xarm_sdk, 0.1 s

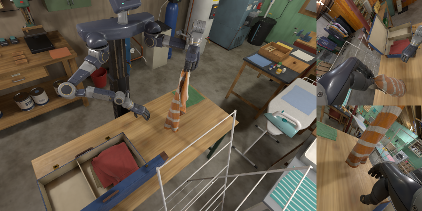R 415 -95 265, 11 13 -99, 64 75 17, 68, tips 15 5 125, 21 88 126, 4 88 126, -13 89 122, -28 89 109. L 518 148 655, -2 4 -100, -65 76 4, 0, tips 15 -37 125, 21 -52 126, 5 -49 126, -13 -47 122, -27 -49 109. Base. Camera 1055 -545 1235, -50 46 -73, 61 79 9
right.set_servo_cartesian([414.5, -95.3, 265.2, 170.1, -0.1, 139.2])
right.set_gripper_position(600)
right.move_thumb(14.7, 5.4, 124.5)
right.move_index(21.2, 88.1, 125.6)
right.move_middle(3.8, 88.2, 125.7)
right.move_ring(-12.8, 88.8, 121.6)
right.move_little(-27.6, 89.5, 109.1)
left.set_servo_cartesian([517.7, 147.6, 655.2, 177.5, 0.5, -139.5])
left.set_gripper_position(0)
left.move_thumb(15.5, -37.0, 124.8)
left.move_index(21.4, -52.0, 126.1)
left.move_middle(5.3, -48.9, 126.5)
left.move_ring(-12.9, -47.3, 121.6)
left.move_little(-27.2, -49.3, 109.3)
base.move(0.0, 0.0, 0.0)

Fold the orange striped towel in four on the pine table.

right.set_servo_cartesian([420.3, -97.3, 262.2, 170.2, -0.2, 140.4])
right.set_gripper_position(602)
right.move_thumb(14.8, 5.3, 124.5)
right.move_index(21.2, 88.3, 125.6)
right.move_middle(3.8, 88.4, 125.8)
right.move_ring(-12.8, 89.0, 121.6)
right.move_little(-27.6, 90.5, 109.1)
left.set_servo_cartesian([512.1, 143.6, 655.6, 177.0, 0.4, -145.0])
left.move_thumb(20.6, -76.9, 102.4)
left.move_index(19.2, -29.5, 114.3)
left.move_middle(4.9, -35.5, 118.6)
left.move_ring(-12.9, -48.0, 121.6)
left.move_little(-27.1, -50.1, 109.3)
base.move(0.0, 0.2, 0.0)
